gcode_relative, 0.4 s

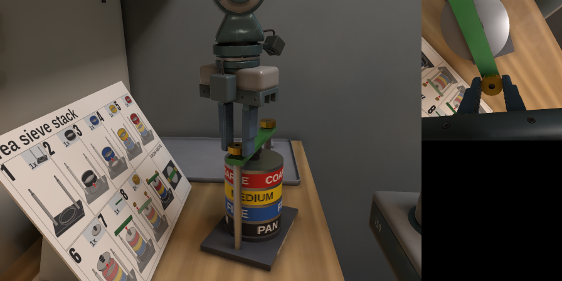R 439 53 207, 0 1 -100, -84 54 0, 29. Base. Camera 406 553 397, 14 -93 -34, -99 -14 -3

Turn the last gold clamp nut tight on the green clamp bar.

G91 G1 X0.0 Y0.0 Z0.0 A0.1 B0.0 C0.9 S40.2
